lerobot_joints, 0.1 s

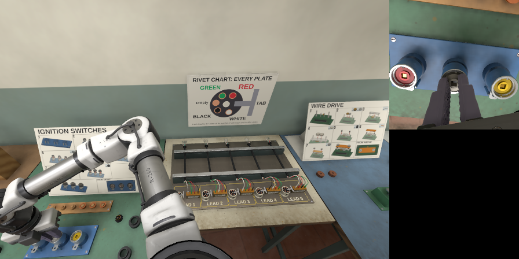R joints -16 93 -103 104 -90 77 -81, 438 455 66, 0 0 -100, 35 -94 0, 12. Torso joints 678. Base. Camera 254 -4 677, 75 -4 -66, -5 -100 0
{"j1.pos": -15.9, "j2.pos": 93.3, "j3.pos": -102.8, "j4.pos": 103.6, "j5.pos": -89.9, "j6.pos": 76.7, "j7.pos": -81.3, "grip.pos": 11, "t1.pos": 678.0, "forward.pos": 0.0, "left.pos": 0.0, "turn_left.pos": 0.0}

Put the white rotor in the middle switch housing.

{"j1.pos": -15.9, "j2.pos": 93.3, "j3.pos": -102.9, "j4.pos": 103.6, "j5.pos": -90.0, "j6.pos": 76.7, "j7.pos": -81.3, "grip.pos": 20, "t1.pos": 678.0, "forward.pos": 0.0, "left.pos": 0.2, "turn_left.pos": 0.0}
